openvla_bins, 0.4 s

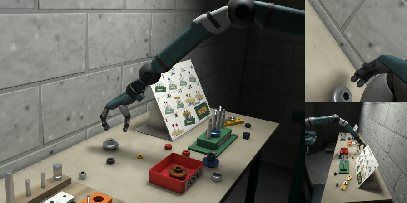R -133 94 1244, -5 96 29, -97 -11 20, 52, tips 15 13 124, 24 80 125, 6 81 125. Base. Camera 555, 6 -95 -29

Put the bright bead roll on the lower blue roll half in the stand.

115 139 141 128 132 130 139 128 128 128 128 128 128 128 128 128 128 128 128
